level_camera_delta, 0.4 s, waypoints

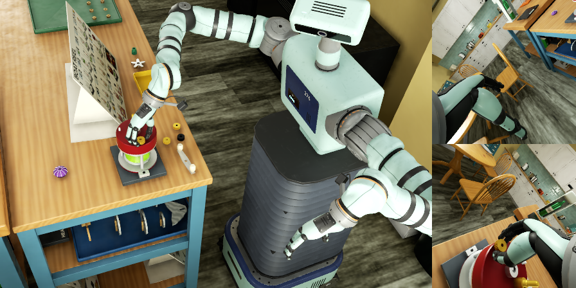R -136 1032 976, 0 100 1, -75 1 -66, 23, tips 14 24 103, 21 59 105, 6 60 105. L 277 940 584, 0 100 0, 92 0 39, 81, tips 13 10 103, 18 -89 104, 3 -90 105. Base. Camera 1188, 6 73 68, 100 -8 0

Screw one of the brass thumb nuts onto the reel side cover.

R498500501499391499501t499498501i499502501m499499500 L500500500500500500500 B500500500
